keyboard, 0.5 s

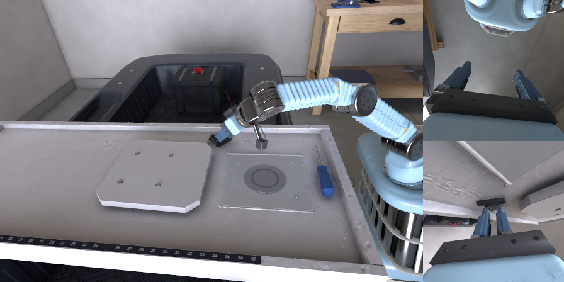R 3 486 698, -50 74 44, -66 0 -75, 18. L 798 337 517, 0 100 0, 99 0 -13, 94. Camera 1298, -4 59 81, 100 7 0

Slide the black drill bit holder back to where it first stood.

R> f4
